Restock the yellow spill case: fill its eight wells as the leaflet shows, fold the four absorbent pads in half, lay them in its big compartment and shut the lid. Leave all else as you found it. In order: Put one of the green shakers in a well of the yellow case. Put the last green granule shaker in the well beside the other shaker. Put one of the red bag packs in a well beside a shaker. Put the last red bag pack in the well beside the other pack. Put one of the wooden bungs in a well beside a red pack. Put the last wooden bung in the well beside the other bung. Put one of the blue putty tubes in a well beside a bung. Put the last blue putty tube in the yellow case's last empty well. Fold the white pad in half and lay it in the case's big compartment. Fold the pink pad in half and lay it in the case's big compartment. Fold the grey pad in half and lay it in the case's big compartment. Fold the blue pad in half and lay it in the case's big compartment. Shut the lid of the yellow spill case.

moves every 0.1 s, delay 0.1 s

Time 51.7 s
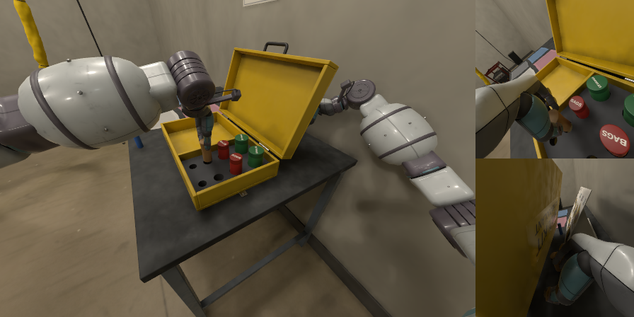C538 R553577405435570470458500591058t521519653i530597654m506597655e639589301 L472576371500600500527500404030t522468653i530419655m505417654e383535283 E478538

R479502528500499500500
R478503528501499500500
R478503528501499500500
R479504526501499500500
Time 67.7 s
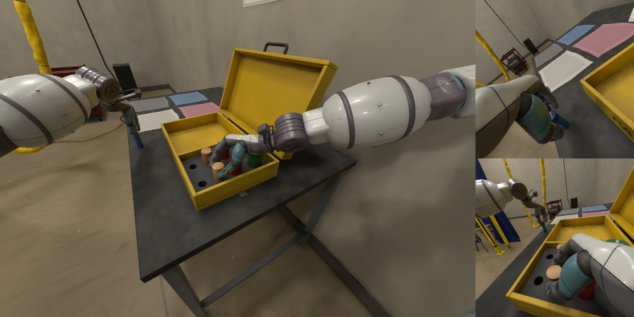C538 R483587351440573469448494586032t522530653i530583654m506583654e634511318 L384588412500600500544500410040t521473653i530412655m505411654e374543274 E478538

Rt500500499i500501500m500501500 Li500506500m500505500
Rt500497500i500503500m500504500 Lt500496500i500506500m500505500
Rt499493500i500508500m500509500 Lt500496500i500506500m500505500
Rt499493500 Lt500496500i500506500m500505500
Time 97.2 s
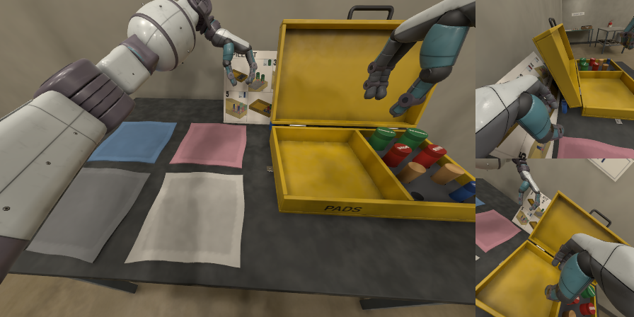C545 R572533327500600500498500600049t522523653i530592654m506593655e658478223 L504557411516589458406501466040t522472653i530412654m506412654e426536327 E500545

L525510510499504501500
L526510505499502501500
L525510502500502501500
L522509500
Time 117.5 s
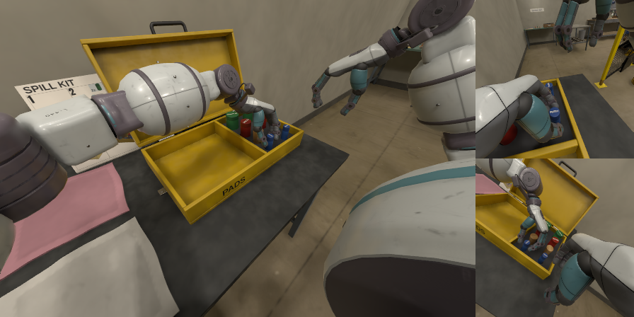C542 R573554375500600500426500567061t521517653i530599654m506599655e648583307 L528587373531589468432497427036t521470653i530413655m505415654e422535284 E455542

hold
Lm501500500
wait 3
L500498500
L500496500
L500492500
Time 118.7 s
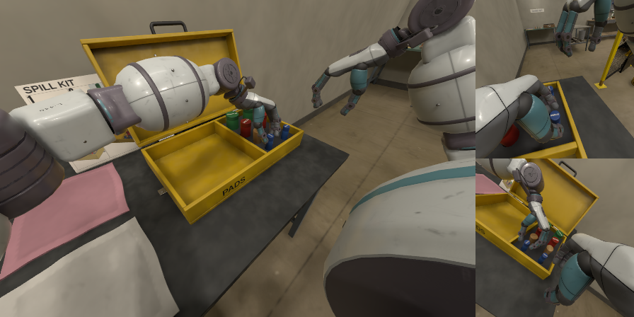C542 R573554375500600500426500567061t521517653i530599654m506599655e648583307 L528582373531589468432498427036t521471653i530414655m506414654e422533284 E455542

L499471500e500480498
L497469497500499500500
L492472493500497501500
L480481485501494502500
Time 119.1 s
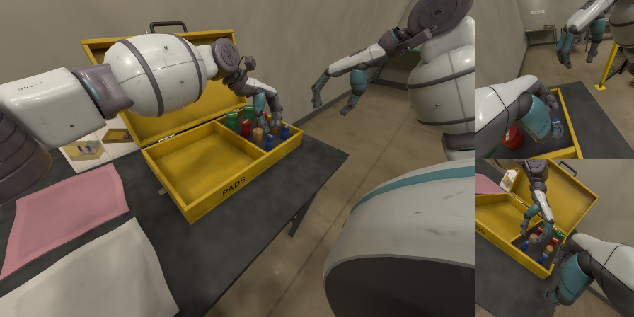C542 R573554375500600500426500567061t521517653i530599654m506599655e648583307 L528571372531589468432498427036t521471653i530414655m506414654e421526283 E455542

L470489477501491503500e462475473
R495499499 L461495472501489504500e458470467
R490499498 L459496469500488504500
R481500497 L459497469500488504500e463469462
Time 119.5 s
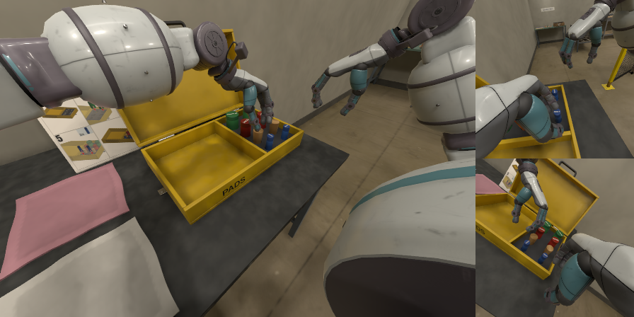C542 R573554375500600500426500567062t521517653i530599654m506599655e648583307 L516565364531591473442496419036t521471653i530414655m506414654e408516273 E455542

R472502496500499500500 L459499469500488505500e466470460
R463501495 L458499470501488505500e470467458
R458500494500499500500 L458498469501488505500e473468457
R457500493 L459497469500488505500e477468457
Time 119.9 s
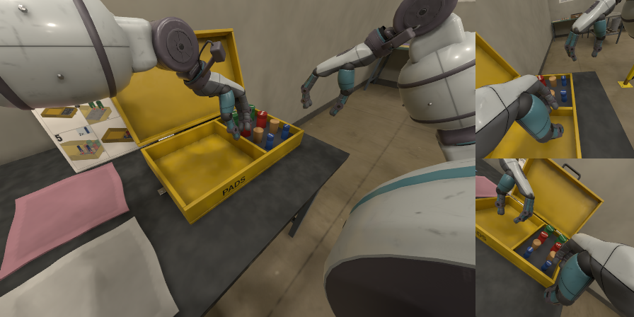C542 R562554373500600500425500567062t521517653i530599654m506599655e648579311 L499564351529594480458494410036t521471653i530414655m506414654e393502255 E455542

R457501493 L459498469500488505500e480471457
R457502494500499501500 L459498470500488505500e482472455
R456502494 L459499469500488505500e481482456
R456501494 L459498469500488505500e477496457
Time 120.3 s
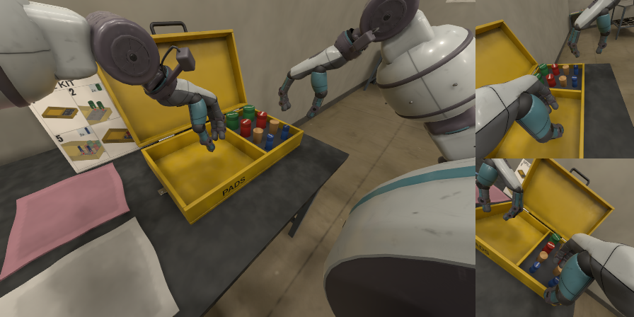C542 R544554370501600500425500566062t521517653i530599654m506599655e646570319 L482564339526595486475492403036t521471653i530414655m506414654e384490237 E455542

R456500494500499500500 L459498469501488505500e476505458
R456501494 L459499470500488505500e477509459
R457501494500499501500 L459499470500488505500e481505458
R457501494 L459499470500488505500e480512458
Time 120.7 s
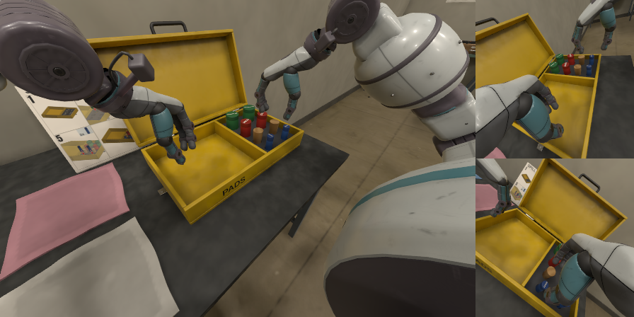C542 R525554368501600500424501565062t521517653i530599654m506599655e642556329 L465563326522597491493493400036t521471653i530414655m506414654e375490218 E455542

R457500494501499501500 L459498469500488505500e482512457
R457501493 L459499469500488505500
R457501492500499501500 L459499470500488505500e489506457
R460501488500499501500 L459498470500488506500e488515459
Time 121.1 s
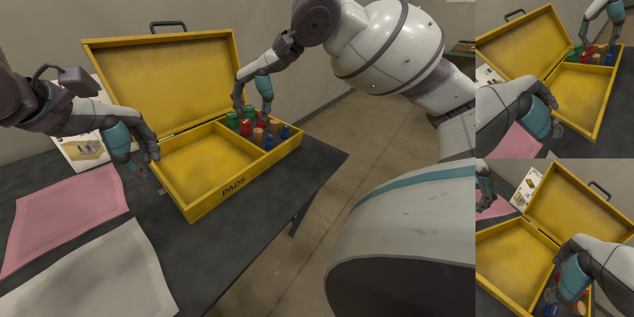C542 R507555365501600500423501564062t521517653i530599654m506599655e635541339 L447562313517598496512494401036t521471653i530414655m506414654e367494200 E455542

R462502484500498501500 L459498470500487506500
R463502479 L459499470500487505500
R465502475500498501500 L459498469500488505500
R466502473 L459499469500488505500e495517459
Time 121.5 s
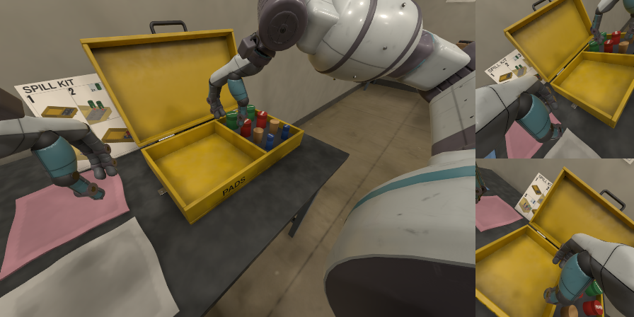C542 R491555358500600500422500562062t521517653i530599654m506599655e624525347 L430562300511599500530497405036t521471653i530414655m506414654e363499181 E455542

R466502473501498501500 L459499470500488506500e495520460
R465503473 L459499470500488505500e500514461
R466503473500498501500 L460499472500488505500e503506461
R467502473500498501500 L469499477500490504500
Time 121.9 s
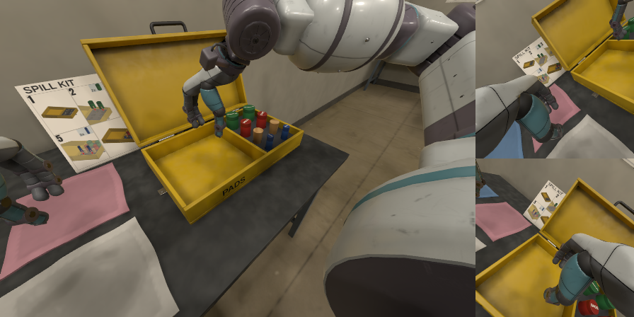C542 R476557347500600501420499560062t521517653i530599654m506599655e611511354 L413561287504600502546500411036t521471653i530414655m506414654e362506163 E455542

R466502472500498501500e459472512 L479499484500493503500
R466503473500498501500 L488499492
R466504474 L495500498499499501500
R466503473500498501500
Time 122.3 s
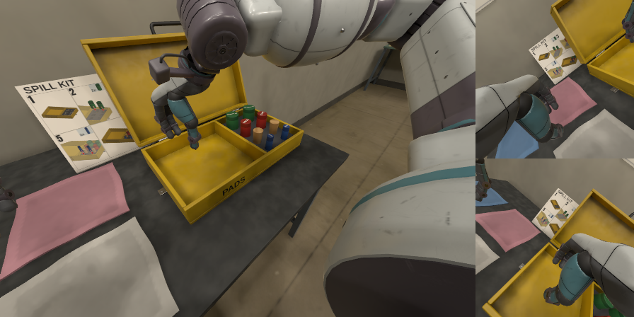C542 R462558335499600501419499558062t521517653i530599654m506599655e593498359 L403561280500600503556503417036t521471653i530414655m506414654e363508153 E455542

R466503473e452476505
R466502473500498501500e451480503
R466503473500498501500e451481501
R468503474500498501500e454483499
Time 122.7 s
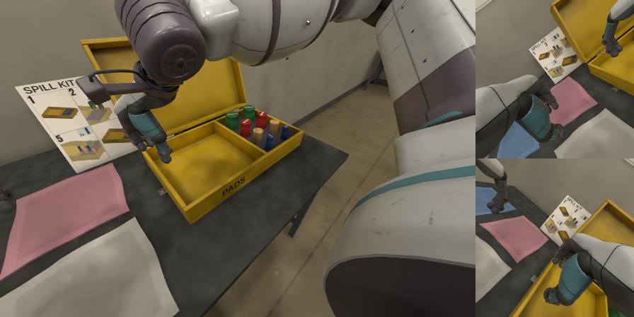C542 R448559324499600501417498556062t521517653i530599654m506599655e573488360 L402561280499600502556502417036t521471653i530414655m506414654e363508154 E455542

R471502477500498501500e459487498
R479501483
R487501489
R494500495
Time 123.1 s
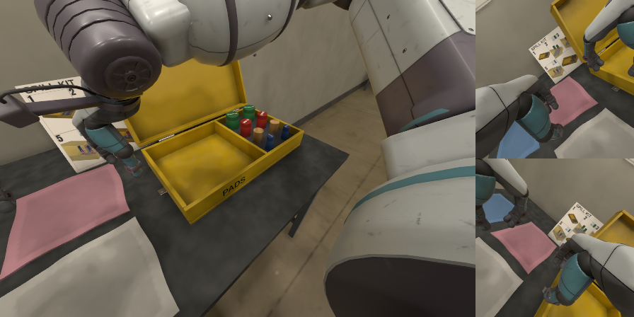C542 R436560314498600501416498554062t521517653i530599654m506599655e556481359 L403561280499600502556502417036t521471653i530414655m506414654e364508154 E455542

R498500498500499500500 L501500500
hold
hold
hold
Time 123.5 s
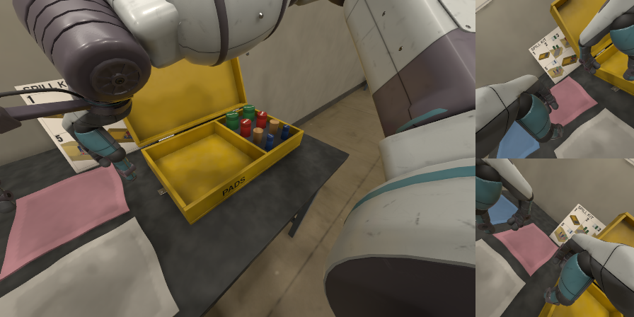C542 R434560312498600501415498553062t521517653i530599654m506599655e553480359 L403561280499600502556502417036t521471653i530414655m506414654e363508153 E455542

B496503499
B489509498
B479518496
B470525494
B464530492
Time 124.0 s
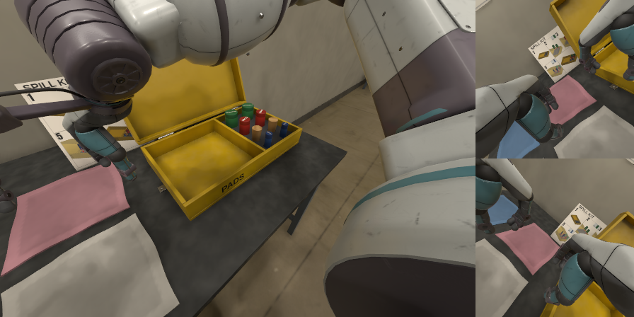C542 R434560312498600501415498553062t521517653i530599654m506599655e553480357 L403561280499600501556502417036t521471653i530414655m506414654e363507152 E455542

B460533492
B460534492
B462532492
B467528493
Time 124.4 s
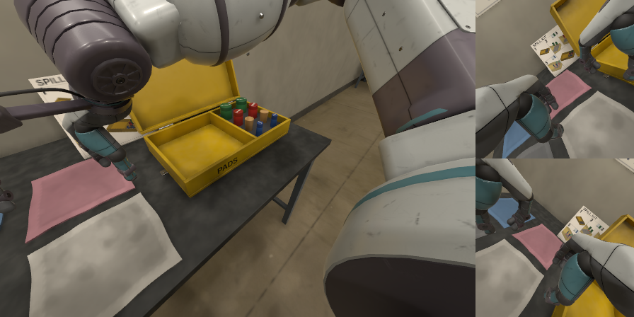C542 R434560312498600501415498553062t521517653i530599654m506599655e553480359 L403561280499600502556502417036t521471653i530414655m506414654e363508154 E455542

B474522494
B483514496
B492506498
hold
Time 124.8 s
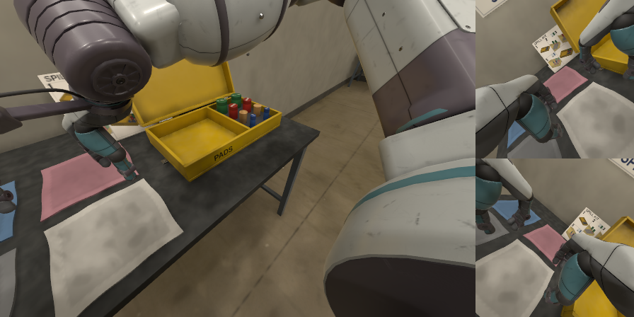C541 R434560312498600502415497553062t521517653i530599654m506599655e553481360 L403561280499600503556503417036t521471653i530414655m506414654e363508154 E455542

hold
hold
hold
hold
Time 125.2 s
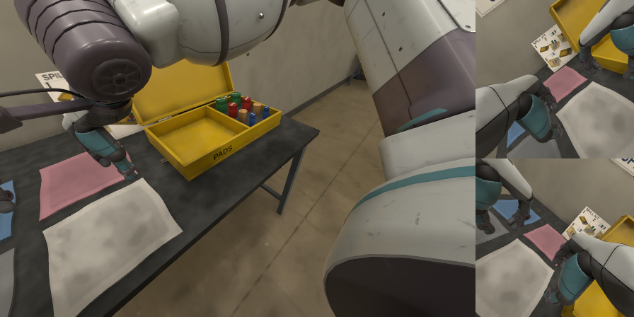C542 R434560312498600501415498553062t521517653i530599654m506599655e553480358 L403561280499600502556502417036t521471653i530414655m506414654e363508153 E455542

E506500
E528500
E561500
E596500
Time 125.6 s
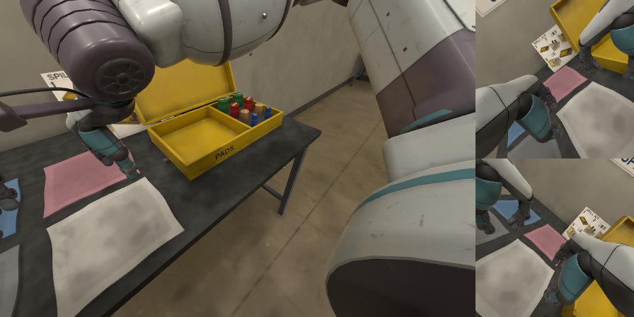C542 R436560314498600501417498556062t521517653i530599654m506599655e557480357 L404561282499600502553502415036t521471653i530414655m506414654e361508157 E457542

E620500
E628500
E618500
E590500
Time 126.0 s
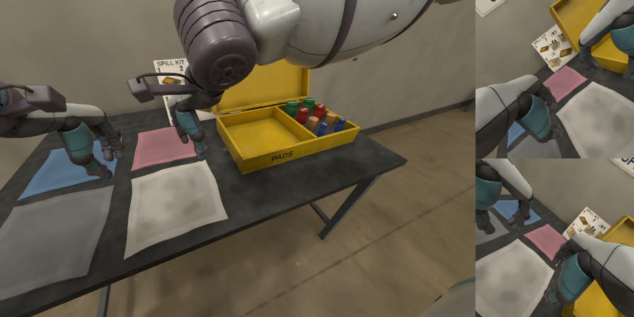C542 R479560333499600502448498586062t521517653i530599654m506599655e606480321 L436561318500600502512502401036t521471653i530414655m506414654e344508223 E482542

E554500
hold
hold
hold
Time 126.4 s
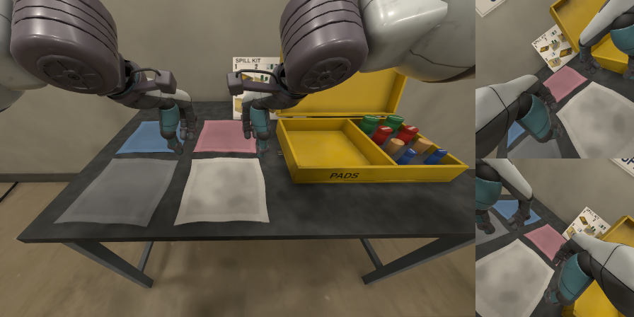C542 R511560335500600502477498597062t521517653i530599654m506599655e629480285 L466561334501600502482502402036t521471653i530414655m506414654e350508271 E499542

hold
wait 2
R500506500 L500506500t500502500i500497500m500497500
R500514501 L500514500t500506500i500494500m500494500
R500526501 L500525500t500509500i500491500m500491500
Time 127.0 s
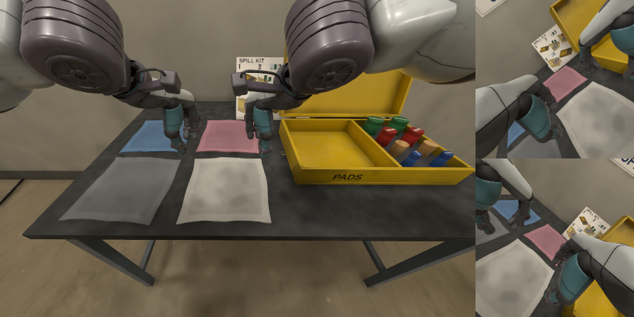C542 R512561335500600502478498597062t521517653i530599654m506599655e629481284 L467562334501600502481502402037t521471653i530413655m506413654e350508273 E500542

R500534502 L501532500t500511500i500490500m500490500
R500538502500499500500e499520515 L501538499500499500500e501514506
R500538502e499522515 L501538499i500496500e500513507
R501539502e498522515 L501538499e501515506
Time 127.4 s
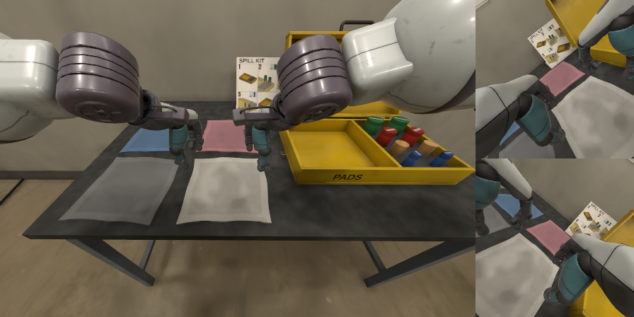C542 R512573335500600502477498597062t521517653i530599654m506599655e628486289 L467574334501600502481502402059t521482653i530402655m506402654e350514275 E500542

R501539502e497522515 L501538499e501517506
R500537501 L500536499
R500534501 L500533500
R500528501 L500527499
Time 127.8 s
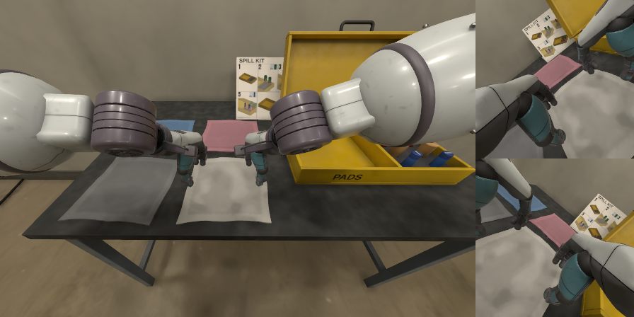C542 R512590336500600502477498597062t521517653i530599654m506599655e627495295 L468590333501600502482502402061t521483653i530401655m506401654e350520277 E500542

R500521501 L500520500
R500513500 L500514500
R500508499 L500509500e502501502
R500504499
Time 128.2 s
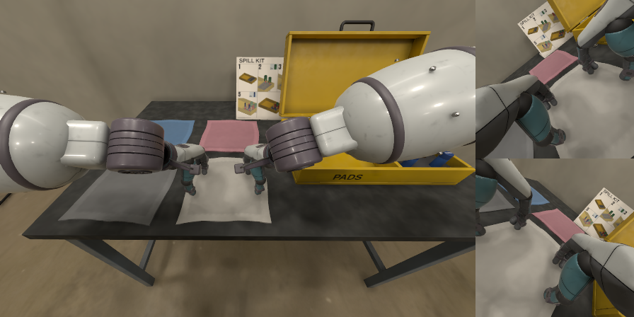C542 R512599337500600502477498597062t521517653i530599654m506599655e625500298 L468599333501600502482502402062t521483653i530401655m506401654e350526278 E500542

hold
L500499500500499500500
R500500500500499500500
hold
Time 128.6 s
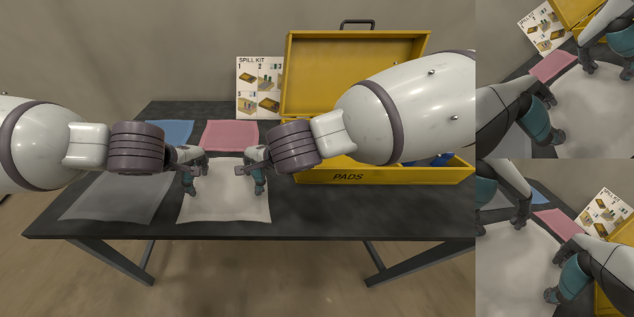C542 R512599336500600502477498597062t521517653i530599654m506599655e625501299 L468599333501600502482502402062t521483653i530401655m506401654e351525279 E500542

hold
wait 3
R501500501
hold
hold
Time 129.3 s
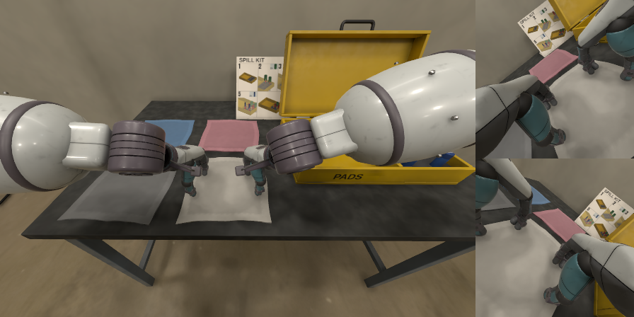C542 R513599337500600502476498597062t521517653i530599654m506599655e626501298 L468599333501600502482502402062t521483653i530401655m506401654e351525279 E500542

hold
R500501500 L500501501
R500502500 L500502501
R500503500 L500503500
R500503500 L500503500
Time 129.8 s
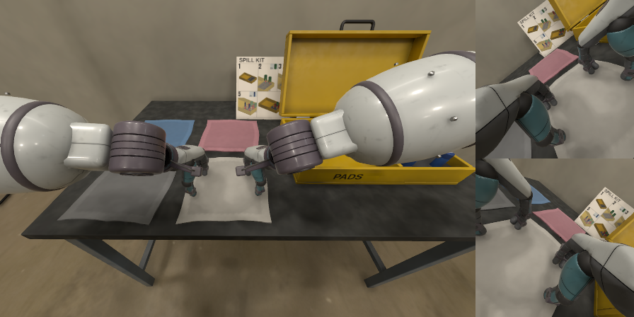C542 R513600337500600502476498597062t521517653i530599654m506599655e626501298 L468600333501600502482502402062t521483653i530401655m506401654e351525279 E500542

R500503500 L500503500
R500503500 L500503500
L500503500
L500504500
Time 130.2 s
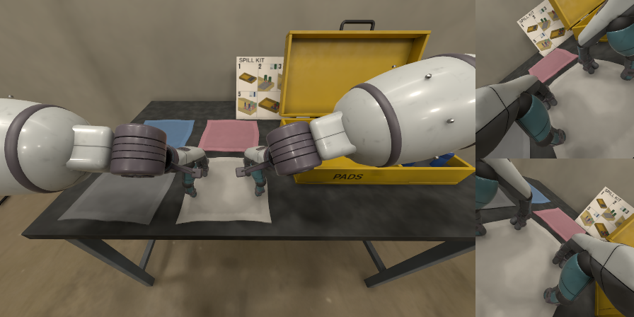C542 R513601337500600502476498597062t521517653i530599654m506599655e626501299 L468601333501600502482502402062t521483653i530401655m506401654e351526279 E500542

L500504500
R500503500 L500503500
Rt500500501m500501500 L500502500
hold
Ri501500501
L500502501
